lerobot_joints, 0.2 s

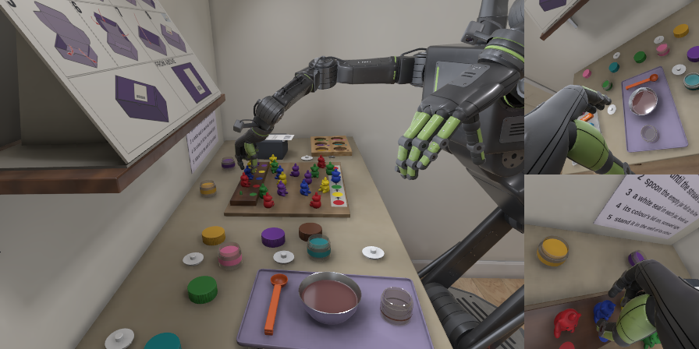R joints 92 22 -107 69 61 -87 109, 627 -211 69, 1 -2 -100, 54 -84 2, 21, tips 15 21 124, 15 72 125, 6 43 73, -10 39 63, -21 38 57. L joints 37 86 -4 118 84 -88 28, 397 400 273, 0 0 -100, -100 0 0, 96, tips 15 12 123, 21 -106 124, 4 -106 125, -13 -107 122, -28 -104 102. Torso joints 349. Base. Camera 714 834 458, -12 -92 -37, -99 15 -6
{"right_j1.pos": 92.0, "right_j2.pos": 21.8, "right_j3.pos": -106.5, "right_j4.pos": 68.8, "right_j5.pos": 60.5, "right_j6.pos": -87.0, "right_j7.pos": 109.0, "right_grip.pos": 22, "right_thumb_x.pos": 14.6, "right_thumb_y.pos": 21.4, "right_thumb_z.pos": 124.5, "right_index_x.pos": 15.2, "right_index_y.pos": 72.2, "right_index_z.pos": 125.2, "right_middle_x.pos": 6.1, "right_middle_y.pos": 43.5, "right_middle_z.pos": 73.1, "right_ring_x.pos": -9.6, "right_ring_y.pos": 39.3, "right_ring_z.pos": 63.4, "right_little_x.pos": -20.9, "right_little_y.pos": 37.8, "right_little_z.pos": 57.2, "left_j1.pos": 36.7, "left_j2.pos": 85.9, "left_j3.pos": -4.3, "left_j4.pos": 118.1, "left_j5.pos": 84.3, "left_j6.pos": -87.9, "left_j7.pos": 28.4, "left_grip.pos": 100, "left_thumb_x.pos": 15.1, "left_thumb_y.pos": 12.0, "left_thumb_z.pos": 123.1, "left_index_x.pos": 21.1, "left_index_y.pos": -105.6, "left_index_z.pos": 124.2, "left_middle_x.pos": 4.0, "left_middle_y.pos": -106.2, "left_middle_z.pos": 125.3, "left_ring_x.pos": -12.5, "left_ring_y.pos": -106.9, "left_ring_z.pos": 121.5, "left_little_x.pos": -28.1, "left_little_y.pos": -104.4, "left_little_z.pos": 102.2, "t1.pos": 348.6, "forward.pos": 0.0, "left.pos": 0.0, "turn_left.pos": 0.0}

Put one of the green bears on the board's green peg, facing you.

{"right_j1.pos": 93.9, "right_j2.pos": 23.8, "right_j3.pos": -105.7, "right_j4.pos": 73.5, "right_j5.pos": 61.2, "right_j6.pos": -90.1, "right_j7.pos": 110.4, "right_grip.pos": 22, "right_thumb_x.pos": 14.8, "right_thumb_y.pos": 20.9, "right_thumb_z.pos": 124.5, "right_index_x.pos": 15.2, "right_index_y.pos": 72.1, "right_index_z.pos": 125.2, "right_middle_x.pos": 6.1, "right_middle_y.pos": 43.5, "right_middle_z.pos": 74.1, "right_ring_x.pos": -9.6, "right_ring_y.pos": 39.1, "right_ring_z.pos": 64.9, "right_little_x.pos": -21.2, "right_little_y.pos": 38.4, "right_little_z.pos": 58.1, "left_j1.pos": 36.6, "left_j2.pos": 86.0, "left_j3.pos": -4.2, "left_j4.pos": 118.2, "left_j5.pos": 84.3, "left_j6.pos": -87.8, "left_j7.pos": 28.4, "left_grip.pos": 100, "left_thumb_x.pos": 15.0, "left_thumb_y.pos": 12.0, "left_thumb_z.pos": 123.1, "left_index_x.pos": 21.1, "left_index_y.pos": -105.6, "left_index_z.pos": 124.2, "left_middle_x.pos": 4.0, "left_middle_y.pos": -106.2, "left_middle_z.pos": 125.3, "left_ring_x.pos": -12.6, "left_ring_y.pos": -106.9, "left_ring_z.pos": 121.5, "left_little_x.pos": -28.1, "left_little_y.pos": -104.4, "left_little_z.pos": 102.2, "t1.pos": 348.7, "forward.pos": -0.1, "left.pos": -0.1, "turn_left.pos": 0.0}
